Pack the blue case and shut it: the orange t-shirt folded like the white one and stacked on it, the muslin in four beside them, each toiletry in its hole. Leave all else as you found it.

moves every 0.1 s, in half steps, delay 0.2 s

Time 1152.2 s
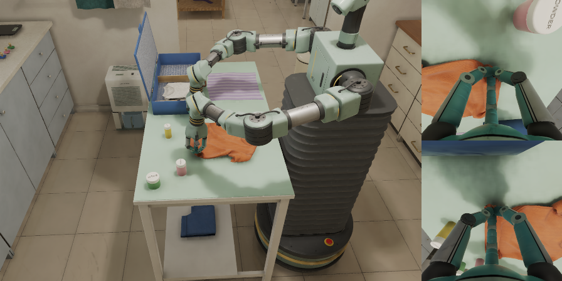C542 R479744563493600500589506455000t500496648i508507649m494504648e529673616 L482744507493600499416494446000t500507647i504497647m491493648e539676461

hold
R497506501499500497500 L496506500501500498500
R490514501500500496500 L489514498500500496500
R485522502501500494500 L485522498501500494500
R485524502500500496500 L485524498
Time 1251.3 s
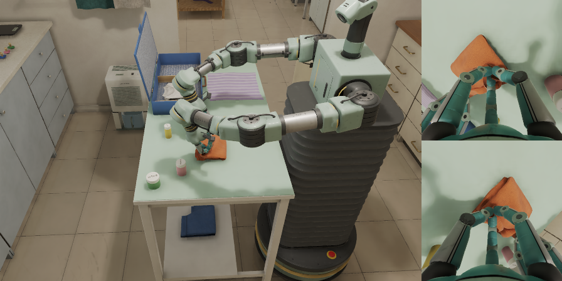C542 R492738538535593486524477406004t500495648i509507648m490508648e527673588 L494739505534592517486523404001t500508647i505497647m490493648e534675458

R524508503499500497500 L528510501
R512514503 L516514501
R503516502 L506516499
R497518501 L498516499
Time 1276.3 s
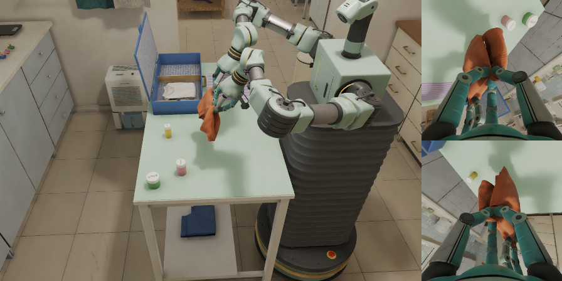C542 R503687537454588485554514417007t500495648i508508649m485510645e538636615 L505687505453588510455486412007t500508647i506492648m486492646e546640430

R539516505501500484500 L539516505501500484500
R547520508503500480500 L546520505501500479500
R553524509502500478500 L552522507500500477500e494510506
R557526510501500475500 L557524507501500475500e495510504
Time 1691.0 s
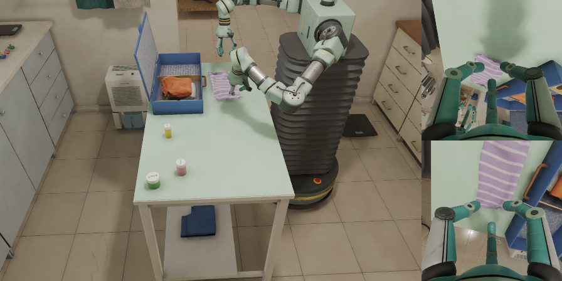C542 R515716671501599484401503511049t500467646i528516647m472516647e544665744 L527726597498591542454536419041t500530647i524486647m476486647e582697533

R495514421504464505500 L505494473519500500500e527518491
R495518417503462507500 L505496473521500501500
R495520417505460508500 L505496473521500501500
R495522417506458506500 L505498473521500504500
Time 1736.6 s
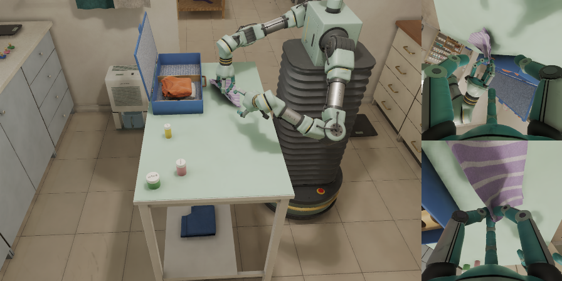C542 R514733604499600493577497436003t500491645i510505645m493502644e544691670 L534724569465552578471573438090t500553646i546474647m454474647e618717507

R512464507488502500500 L504496517503496502500
R511462509487502501500 L504496517503496502500
R512462507487502501500 L504498517504496500500
R511462509487502501500 L506498518503496499500
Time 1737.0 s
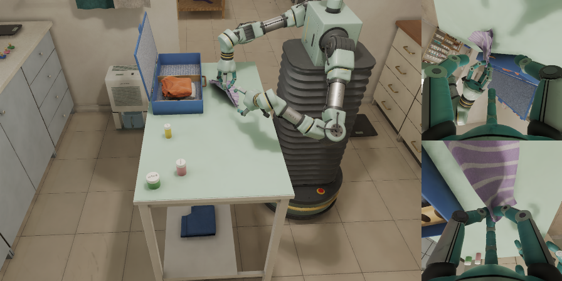C542 R516728605498599488576493436003t500491645i510505645m493502644e542690675 L535723571464551578472574439090t500553646i546474647m454474647e619719507

R509464508487502501500e498500518 L506498518503496499500
R509464508487502501500e498500518 L506496518502496501500
R509466508487502501500e499502516 L507496516502496501500
R509466508487502501500e498500518 L507496516503496502500
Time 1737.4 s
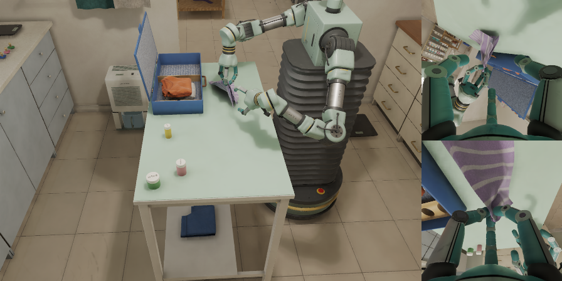C542 R517722606497598480575490435003t500491645i510505645m493502644e542689679 L535723573462549578473575439090t500553646i546474647m454474647e620720509

R509466508489502503500e499500516 L507498516
R509468508489502503500 L505498515503496499500
R507470507490502501500 L505498515503496499500
R507472507490502501500 L505498515502496501500
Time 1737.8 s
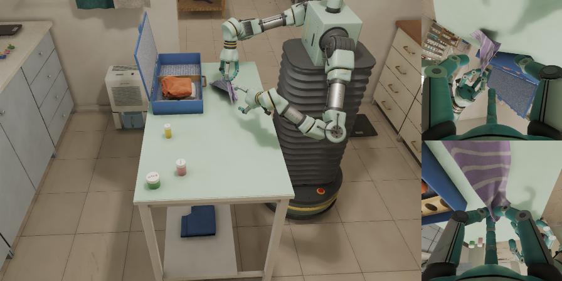C542 R518717607495596474575486435003t500491645i510505645m493502644e541689683 L536723576460548578474576440090t500553646i546474647m454474647e621722510

R507474507490502501500 L506498513502496501500
R506474506492502502500 L504496512
R506478506493502500500 L505496510502498501500
R504480505493502500500 L504496509502498501500
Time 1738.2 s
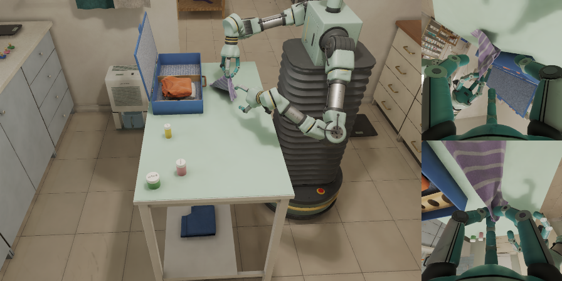C542 R519713607494595469574483435003t500491645i510505645m493502644e541688685 L536723578458547578475576440090t500553646i546474647m454474647e622723511

L503498507
R502492504497500501500
R503496502
hold
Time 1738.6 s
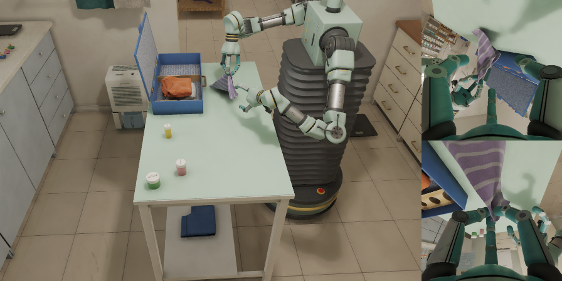C542 R519710608494594466574481435003t500491645i510505645m493502644e541688687 L536723579457546578476577441090t500553646i546474647m454474647e622724512

hold
hold
hold
hold
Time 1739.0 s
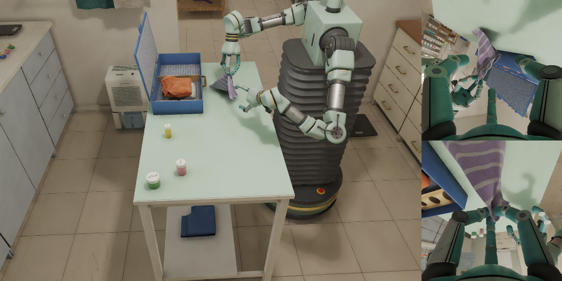C542 R519710608494594466574481435003t500491645i510505645m493502644e541688687 L536723579457546578476577441090t500553646i546474647m454474647e622724512

L497498505502502501500t500495501i496502500m504502500
L490498508503504502500
L484500511503506502500t500499500i500500499m500500499
L480500513503508502500t500496499i495503499m505503499
L476502516505508503500t500500499i499500500m501500500
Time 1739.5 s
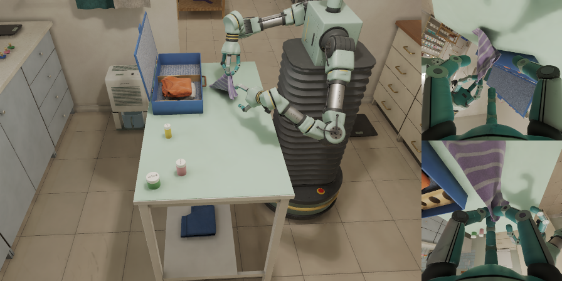C542 R519710608494594466574481435003t500491645i510505645m493502644e541688687 L535723579458545579474577442083t500549647i543475647m457475647e622725512

L477502518505508503500t500496500i495503500m505503500
L476504520507508504500t500501500i500500501m499500500
L479504522507510504500i501500500e466520528
L481506523505508503500m498499500e468520529
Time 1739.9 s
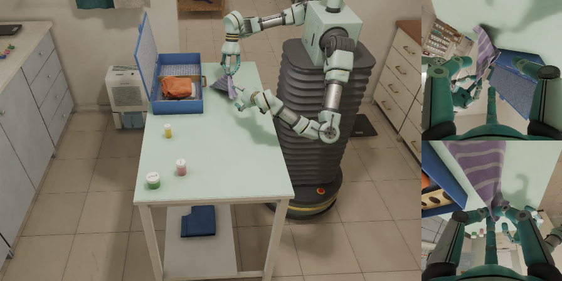C542 R519710608494594466574481435003t500491645i510505645m493502644e541688687 L531724582461542582471579445077t500547646i540477646m460477646e617726515

L481508526
L484508530
L485508531
L488510530500500500500
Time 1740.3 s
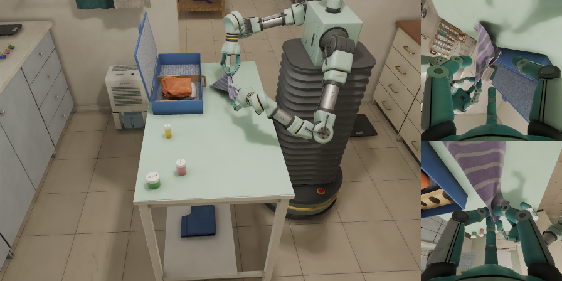C542 R519710608494594466574481435003t500491645i510505645m493502644e541688687 L528725585464539584467580449080t500548646i542476647m459476646e613729519

L488510530
L490510531
L491510530
L495510527
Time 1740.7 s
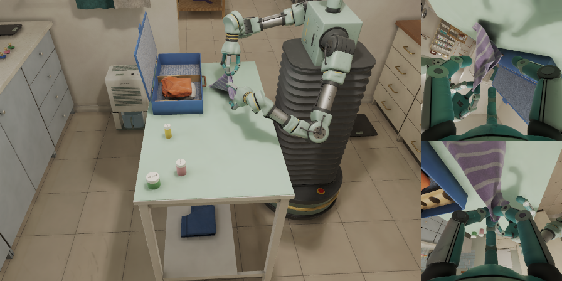C542 R519710608494594466574481435003t500491645i510505645m493502644e541688687 L525727590464539585467580449080t500548646i542476647m459476646e610731522

L497508524
L498504518
hold
hold
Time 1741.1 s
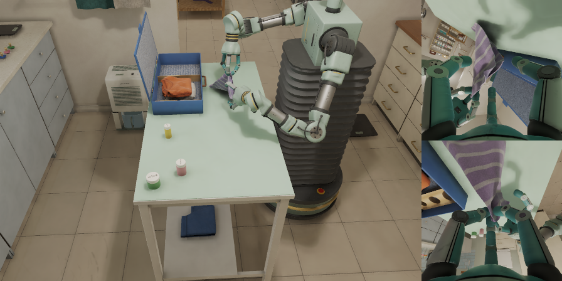C542 R519710608494594466574481435003t500491645i510505645m493502644e541688687 L524729594464539585467580449080t500548646i542476647m459476646e608733526

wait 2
L501500506t500492500i493504500m507504500
L499500509t500488500i489506500m510506500
L497502512t500488500i489506500m510506500
L497502512t500488500i489506500m510506500
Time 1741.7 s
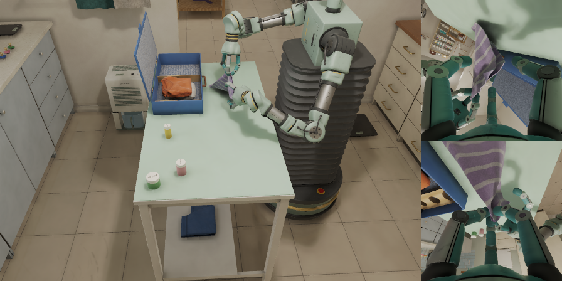C542 R519710608494594466574481435003t500491645i510505645m493502644e541688687 L524730595464539585467580449077t500547646i541477647m460477646e607734526

L497502512t500488500i489506500m510506500
L497502512t500488500i489506500m510506500
Lt500488500i489506500m510506500
Lt500499500i498501500m502501500
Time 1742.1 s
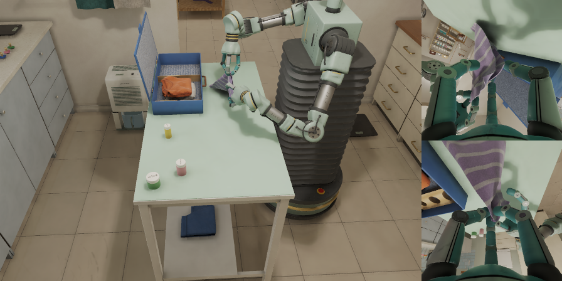C542 R519710608494594466574481435003t500491645i510505645m493502644e541688687 L523731597464539585467580449046t500530646i527485647m472484646e607734528

L502498504t500496498i494504497m506503497
Lt500497500i497502500m504502500
hold
hold
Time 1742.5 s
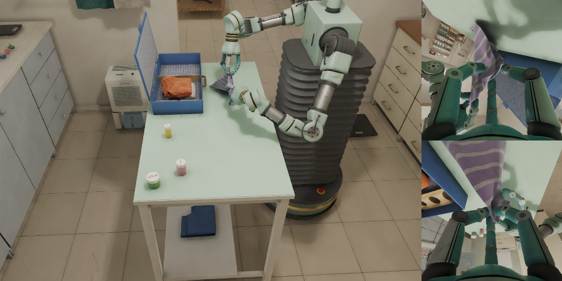C542 R519710608494594466574481435003t500491645i510505645m493502644e541688687 L523731598464539585467580449029t500522646i519489646m480489646e606735528

Lt500499499i497501499m502501499
Lt500495498i492504497m507504497
Lt500500501i499500500m501500500
Lt500501501i502499501
